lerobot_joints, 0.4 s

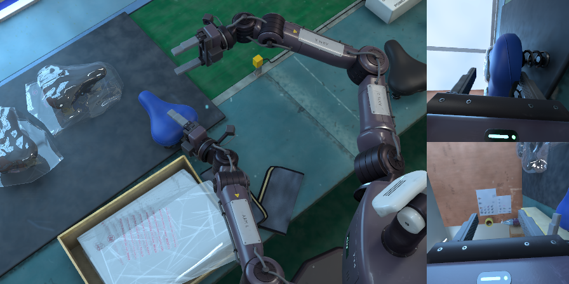R joints 125 88 -109 84 -17 42 -1, 612 -442 280, 79 62 0, 0 0 -100, 75. L joints 92 -21 -106 54 -4 -33 -162, 628 -364 85, 77 -63 -14, -11 9 -99, 80. Torso joints 472. Camera 370 446 1500, 9 -47 -88, -99 -12 -4
{"right_j1.pos": 125.3, "right_j2.pos": 87.9, "right_j3.pos": -108.9, "right_j4.pos": 84.4, "right_j5.pos": -16.6, "right_j6.pos": 41.8, "right_j7.pos": -0.8, "right_grip.pos": 68, "left_j1.pos": 91.6, "left_j2.pos": -20.8, "left_j3.pos": -105.7, "left_j4.pos": 53.8, "left_j5.pos": -4.3, "left_j6.pos": -33.5, "left_j7.pos": -161.7, "left_grip.pos": 73, "t1.pos": 471.7}

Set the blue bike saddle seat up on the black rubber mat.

{"right_j1.pos": 125.2, "right_j2.pos": 88.0, "right_j3.pos": -108.9, "right_j4.pos": 84.6, "right_j5.pos": -16.4, "right_j6.pos": 41.7, "right_j7.pos": -0.8, "right_grip.pos": 68, "left_j1.pos": 92.5, "left_j2.pos": -19.4, "left_j3.pos": -106.3, "left_j4.pos": 57.1, "left_j5.pos": -4.5, "left_j6.pos": -35.1, "left_j7.pos": -160.5, "left_grip.pos": 73, "t1.pos": 473.2}
